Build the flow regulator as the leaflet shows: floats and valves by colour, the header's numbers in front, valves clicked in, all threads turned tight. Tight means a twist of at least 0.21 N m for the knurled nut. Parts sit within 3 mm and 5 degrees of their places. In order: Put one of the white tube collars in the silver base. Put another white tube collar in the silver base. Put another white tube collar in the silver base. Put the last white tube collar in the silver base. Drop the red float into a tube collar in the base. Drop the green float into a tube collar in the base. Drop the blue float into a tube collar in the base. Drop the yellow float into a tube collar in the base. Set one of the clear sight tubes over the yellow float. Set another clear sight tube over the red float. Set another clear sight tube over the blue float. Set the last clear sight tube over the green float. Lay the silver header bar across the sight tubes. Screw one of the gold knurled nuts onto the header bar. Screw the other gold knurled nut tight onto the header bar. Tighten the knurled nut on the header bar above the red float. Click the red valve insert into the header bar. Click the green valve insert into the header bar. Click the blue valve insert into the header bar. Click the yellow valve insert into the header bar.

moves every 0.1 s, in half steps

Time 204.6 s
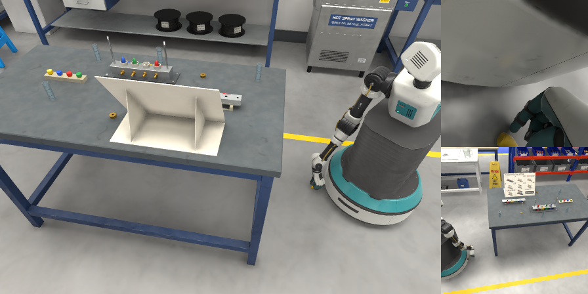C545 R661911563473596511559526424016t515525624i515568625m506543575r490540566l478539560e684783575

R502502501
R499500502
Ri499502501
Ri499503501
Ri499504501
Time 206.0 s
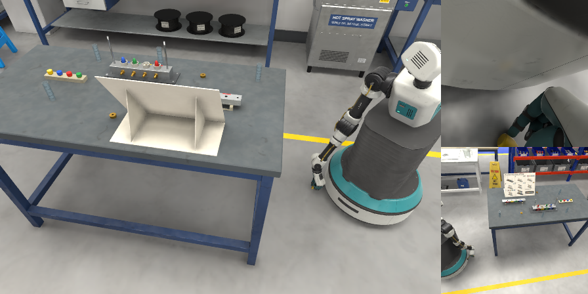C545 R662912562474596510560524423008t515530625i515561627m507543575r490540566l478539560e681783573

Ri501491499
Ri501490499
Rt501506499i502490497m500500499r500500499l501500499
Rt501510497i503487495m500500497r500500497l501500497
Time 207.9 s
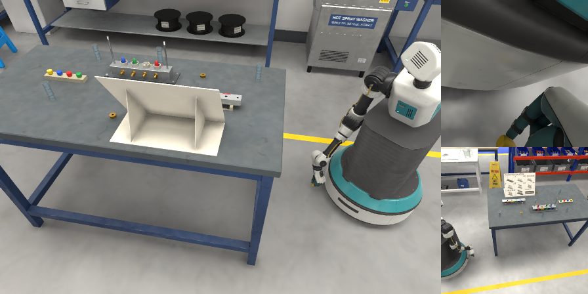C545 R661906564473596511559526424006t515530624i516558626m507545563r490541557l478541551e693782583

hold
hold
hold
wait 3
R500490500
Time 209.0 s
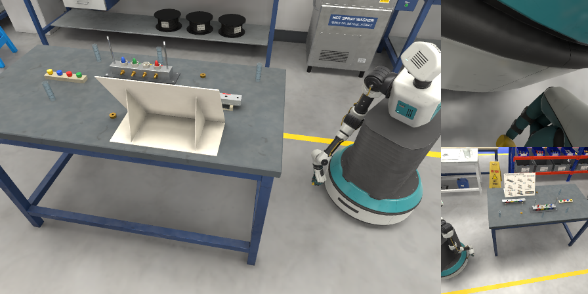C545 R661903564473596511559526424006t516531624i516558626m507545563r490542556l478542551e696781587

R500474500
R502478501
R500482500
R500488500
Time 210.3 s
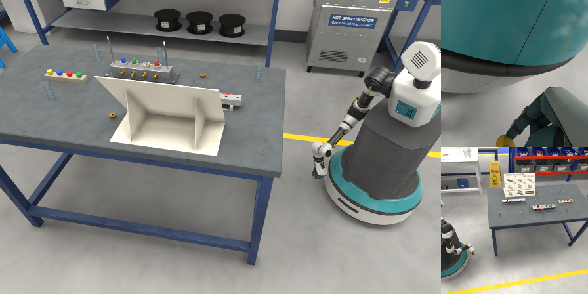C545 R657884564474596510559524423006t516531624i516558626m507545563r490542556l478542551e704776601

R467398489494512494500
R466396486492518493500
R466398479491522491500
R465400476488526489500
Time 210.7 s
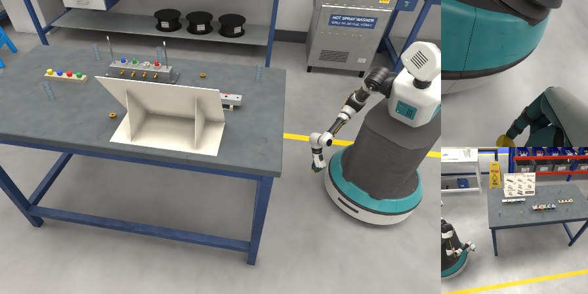C545 R651864561480598508551518416006t516531624i516558626m507545563r490542556l478542551e701769613

R463406471487528491500
R463410468486530492500
R468420467486530492500
R473430469486530492500
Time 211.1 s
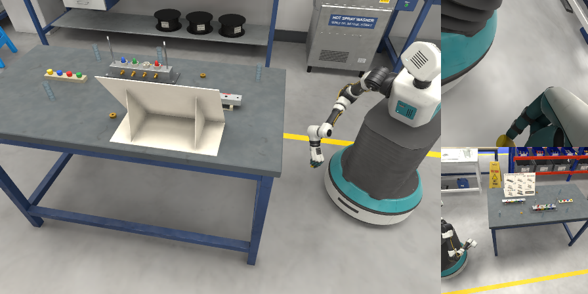C545 R644847555487599503534507406006t516531624i516558626m507545563r490542556l478542551e692762623

R478446474487526495500
R482458479490520497500
R491476488494510499500
hold
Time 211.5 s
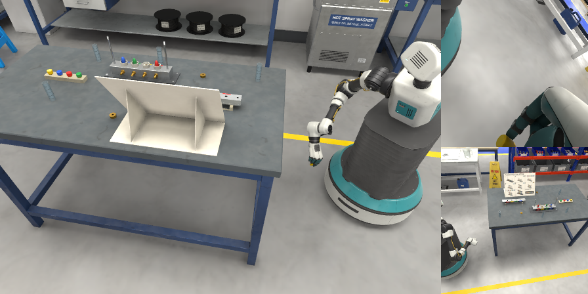C545 R641839551490599498521500402006t516531624i516558626m507545563r490542556l478542551e687757628

hold
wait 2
R500492500
R499484497e501494498
R499476497e506488494
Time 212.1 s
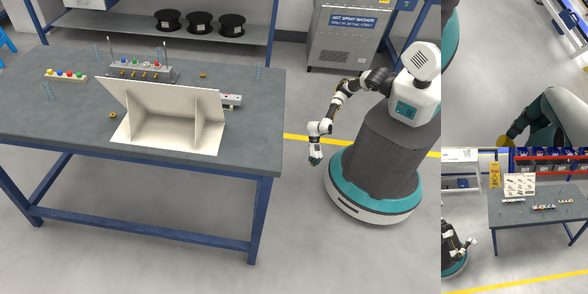C545 R640839551490599497521500402006t516531624i516558626m507545563r490542556l478542551e687756628

R499470497499500502500e511482492
R500466500e512476491
R500458500e512470491
R500450500e512464491
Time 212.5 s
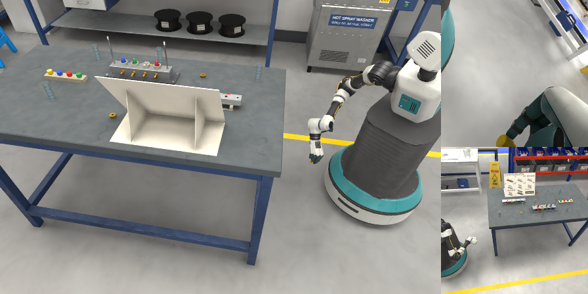C545 R640832550489599497521499402006t516531624i516558626m507545563r490542556l478542551e689752627

R501446498e511462492
R500440500e508458498
R500444500e509458496
R500448500e511460492
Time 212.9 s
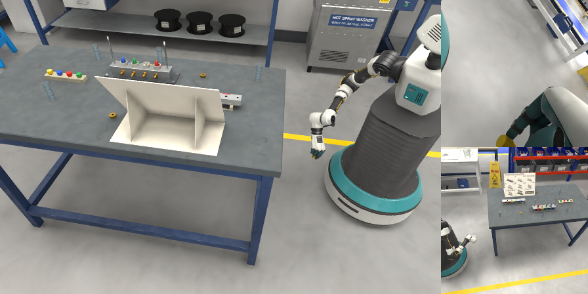C545 R640821550489599497521499402006t516531624i516558626m507545563r490542556l478542551e691744626

R503452499e512462491
R502454501e512462491
R500454500e510462490
R500452500e510460490
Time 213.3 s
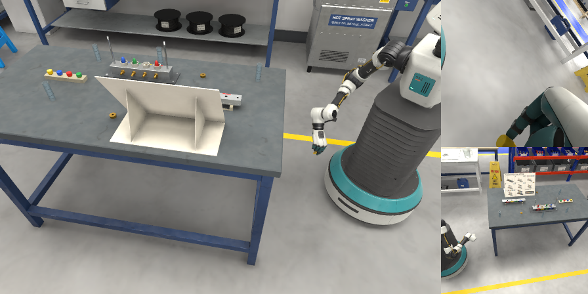C545 R640812550489599497521499402006t516531624i516558626m507545563r490542556l478542551e693736624

R501450498e509458491
R503450499e508458493
R503452499e508458493
R502456501e508458493
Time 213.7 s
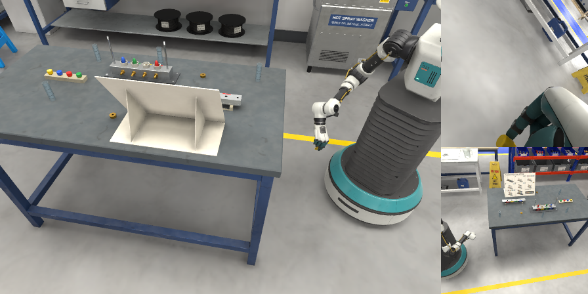C545 R640803550489599497521499402006t516531624i516558626m507545563r490542556l478542551e695728622

R502452501e507456495
R502452501e507456495
R502450501e506456497
R503452499e505458496
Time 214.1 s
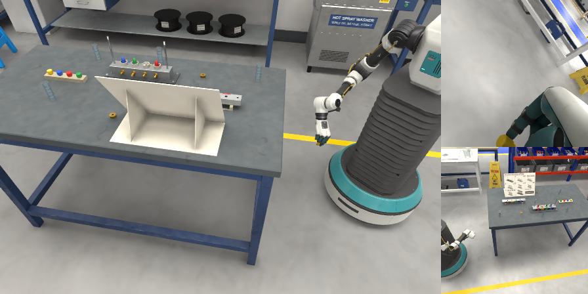C545 R640795550489599497521499402006t516531624i516558626m507545563r490542556l478542551e697720620

R503452499e505458496
R502454501e505458496
R500454500e505456496
R500456500e503458495
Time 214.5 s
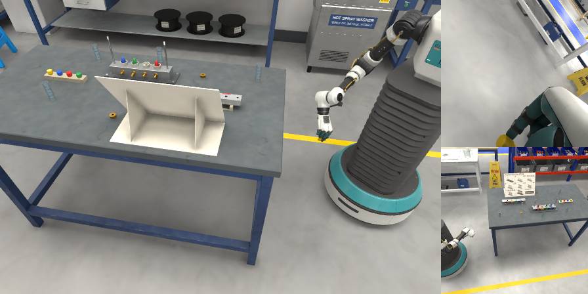C545 R640786550489599497521499402006t516531624i516558626m507545563r490542556l478542551e698712619

R503456499e505458496
R503452499e504456497
R503452499e504456497
R502454501e502456496
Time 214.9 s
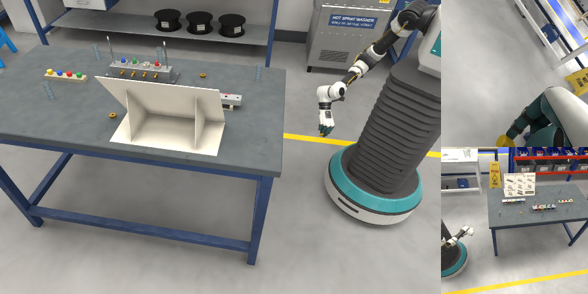C545 R640777550489599497521499402006t516531624i516558626m507545563r490542556l478542551e699703618

R502454501e501456498
R500452500e501456498
R501452498e501456498
R503454499e501456498
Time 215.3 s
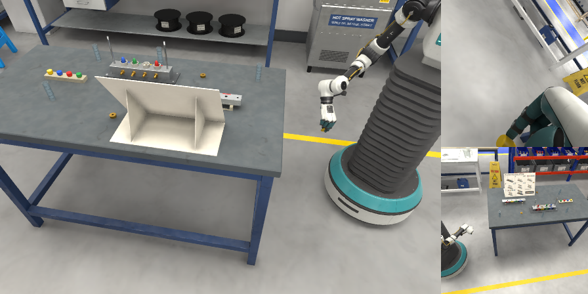C545 R640768550489599497521499402006t516531624i516558626m507545563r490542556l478542551e699695618

R503454499e501456498
R503454499e501456498
R503454499e501456498
R502456501e501456498
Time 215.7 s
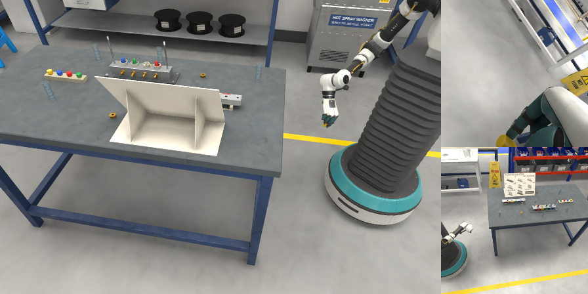C545 R640759550489599497521499402006t516531624i516558626m507545563r490542556l478542551e700686617

R502456501e499456497
R501454498e499454497
R501452498501500498500e499454497
R501454498e499454497
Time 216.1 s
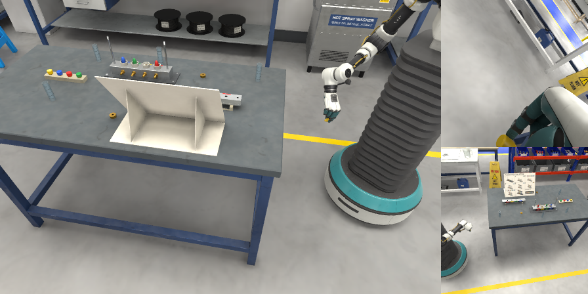C545 R640750551489599497521499402006t516531624i516558626m507545563r490542556l478542551e700678617

R502454501e501454498
R503456499e501454498
R502462501e500456496
R501470498e499462493
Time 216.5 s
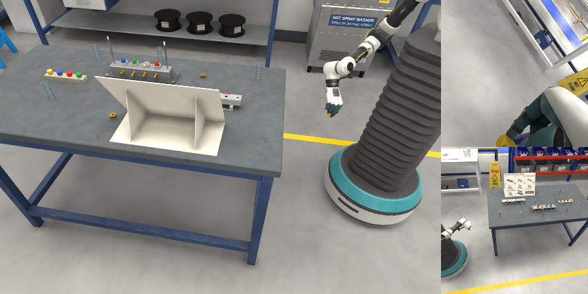C545 R641742551490599497521499402006t516531624i516558626m507545563r490542556l478542551e701669616

R501476498e498470495
R501484498e499482497
R501490498
hold
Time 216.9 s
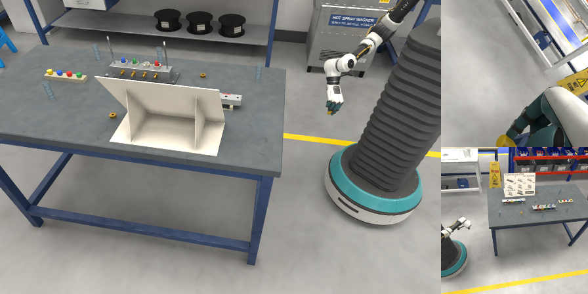C545 R641740551490599497521499402006t516531624i516558626m507545563r490542556l478542551e701665615

hold
hold
hold
R501492498
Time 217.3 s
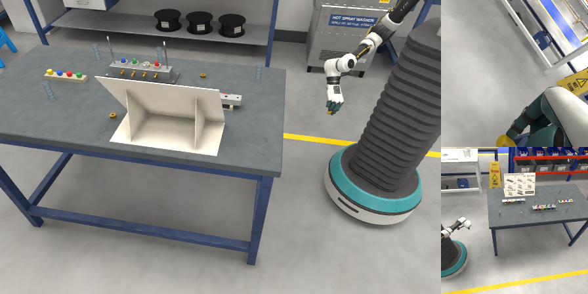C545 R641739551490599497521499402006t516531624i516558626m507545563r490542556l478542551e701665615

R501482498e499486502
R500470500e497472501
R500462500e498462499
R501468498e498468499
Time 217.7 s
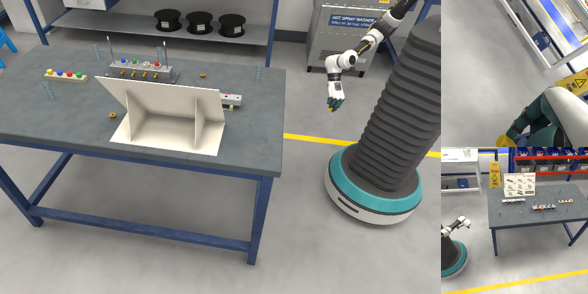C545 R641734551490599497521499402006t516531624i516558626m507545563r490542556l478542551e701661616

Re499482497
hold
hold
hold
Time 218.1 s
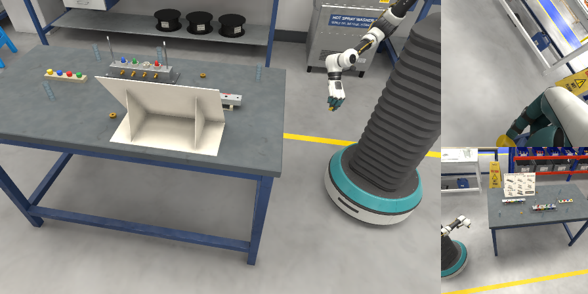C545 R641733551490599497521499402006t516531624i516558626m507545563r490542556l478542551e701658615

hold
R500494500
R499482497500502500500
R496466495502506501500
R490444492502510501500
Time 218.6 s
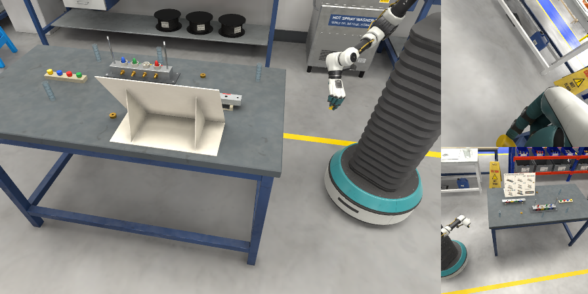C545 R640731551490599497520499402006t516531624i516558626m507545563r490542556l478542551e701658616

R484424491502514501500
R481408489500518500500
R478398486500520500500
R475392484500524500500
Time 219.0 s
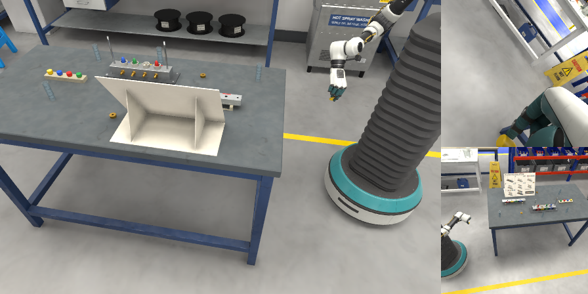C545 R637714549489599499508500400006t516531624i516558626m507545563r490542556l478542551e699655622

R471392482502528501500
R468394480502532501500
R464398478499534502500
R461400476499536502500
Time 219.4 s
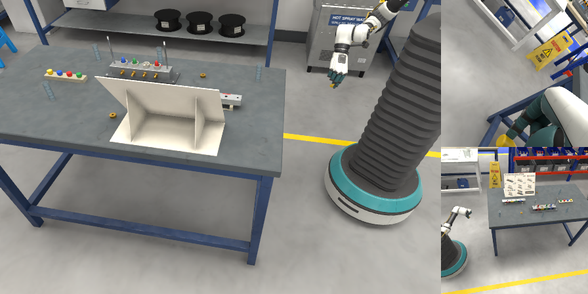C545 R630693546488599502487500401006t516531624i516558626m507545563r490542556l478542551e693653624

R456402476500538500500
R451406473500540500500
R446410470502542501500
R442418468502544501500
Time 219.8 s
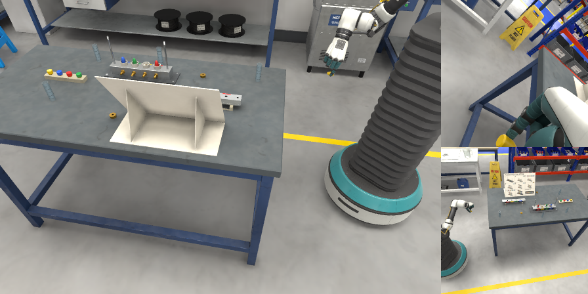C545 R622677542489599504465500406006t516531624i516558626m507545563r490542556l478542551e686654615

R439426469502544501500
R438436468502544501500
R438444468502544501500
R438452468502542501500
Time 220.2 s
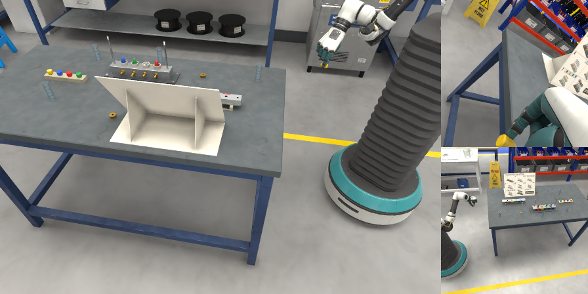C545 R610664536491599508438500421006t516531624i516558626m507545563r490542556l478542551e679656593

R437460470501540503500
R444470474501536503500
R453478477501530503500
R473486487502518501500
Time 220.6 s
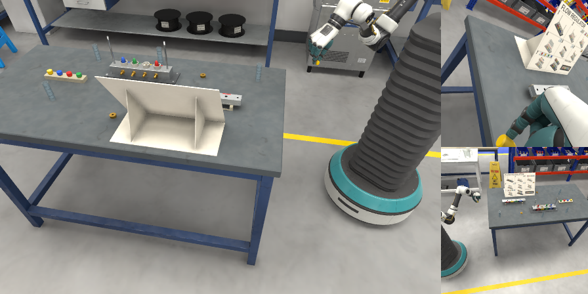C545 R597656530493599510418500442006t516531624i516558626m507545563r490542556l478542551e674653576

hold
hold
hold
hold
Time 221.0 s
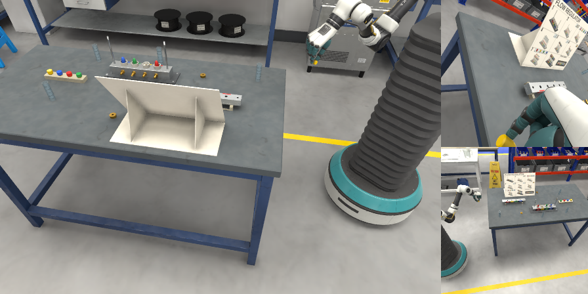C545 R595656530493599511417500445006t516531624i516558626m507545563r490542556l478542551e673652574

hold
R504498497
hold
hold
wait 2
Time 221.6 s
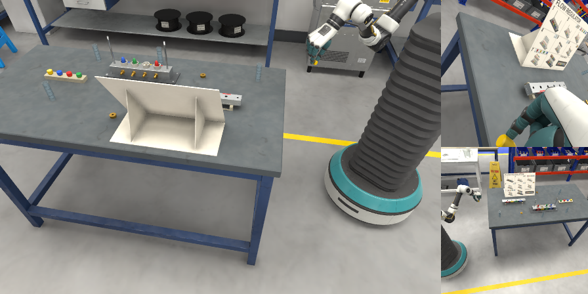C545 R595656530493599511417500445006t516531624i516558626m507545563r490542556l478542551e673652574

B499498501
B499496503
B498493504
B497491505
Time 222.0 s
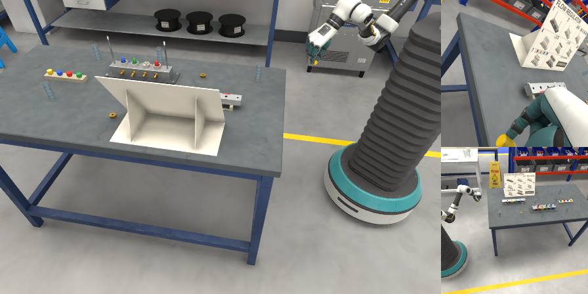C545 R595656530493599511417500444006t516531624i516558626m507545563r490542556l478542551e672652575

B496489507
B496487508
B495485509
B494483511
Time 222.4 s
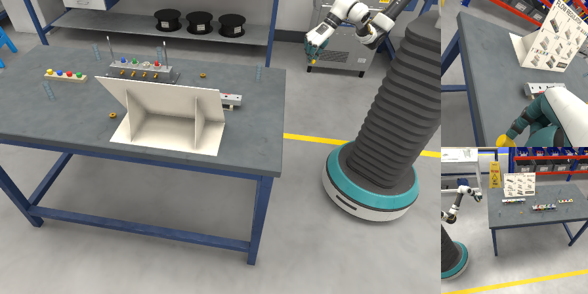C545 R593656532493599511418500442006t516531624i516558626m507545563r490542556l478542551e669652579

B494480512
B493478513
B492476515
B492474516
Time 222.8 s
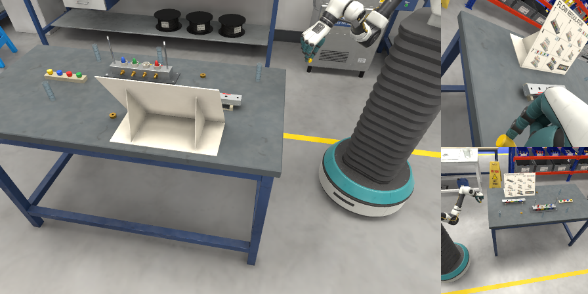C545 R590656535492599510421500439006t516531624i516558626m507545563r490542556l478542551e665652584

B492472517
B491471518
B490469519
B489467520
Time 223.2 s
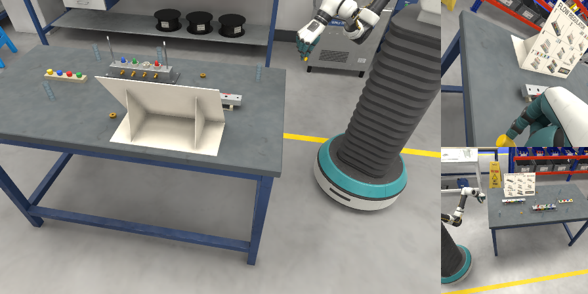C545 R586656537492599510424500435006t516531624i516558626m507545563r490542556l478542551e658652592

B489466521
B489464523
B489462523
B488460524
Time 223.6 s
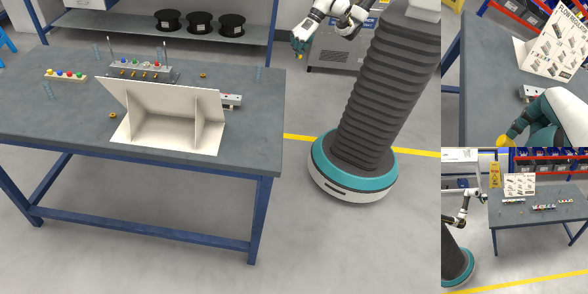C545 R581656541491599509428500430006t516531624i516558626m507545563r490542556l478542551e648652600

B487460525
B487458526
B487457527
B486455527
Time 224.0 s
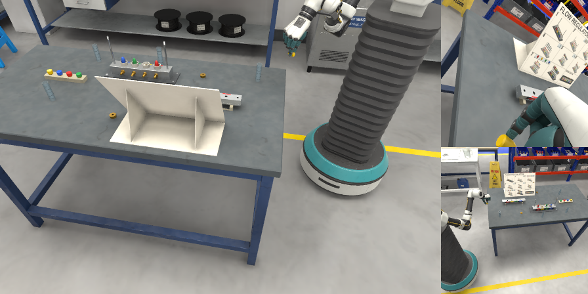C545 R574656546490599509434500425006t516531624i516558626m507545563r490542556l478542551e637652609

B486455528
B486454528
B486453529
B485452529
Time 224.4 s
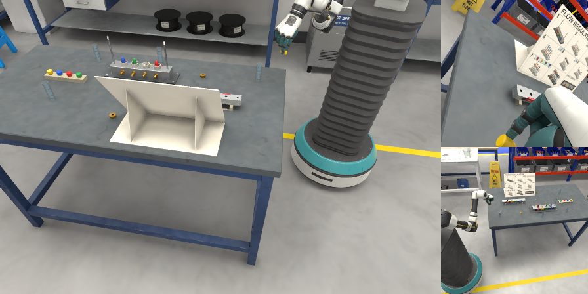C545 R567656550490599508440500420006t516531624i516558626m507545563r490542556l478542551e624652618

B485452530
B485452530
R504496500 B485451530
B485451530
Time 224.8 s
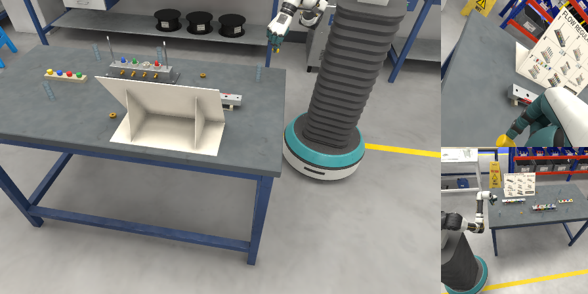C545 R558656554489599507449500414006t516531624i516558626m507545563r490542556l478542551e609652627

B485450530
B485449531
B485450531
B485450531
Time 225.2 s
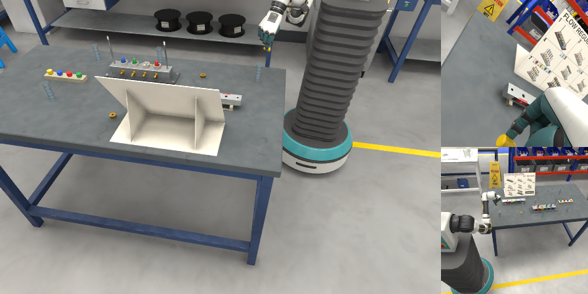C545 R549656556489599506457500410006t516531624i516558626m507545563r490542556l478542551e593652634

B485451530
B485450530
B485451530
B486452529
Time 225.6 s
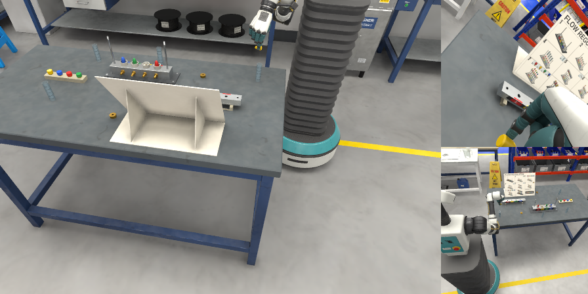C545 R540656558488599505465500406006t516531624i516558626m507545563r490542556l478542551e577652640

B486453529
B486453529
B486454528
B486455528
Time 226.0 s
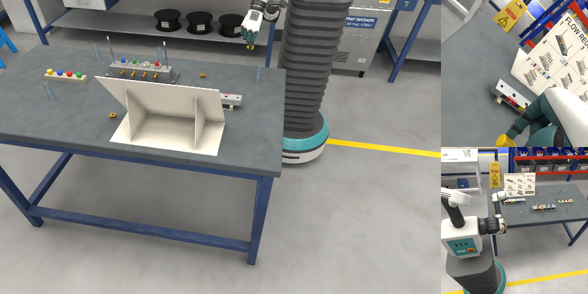C545 R531656559488599504473500404006t516531624i516558626m507545563r490542556l478542551e561652643

B486455528
B487457527
B487457526
B487459525
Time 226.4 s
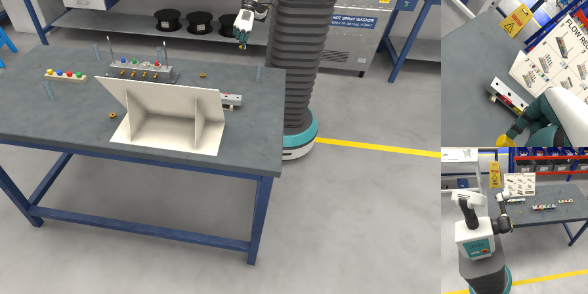C545 R523656560487599503481500402006t516531624i516558626m507545563r490542556l478542551e546652646

B488461524
B488463523
B488463523
B489465522
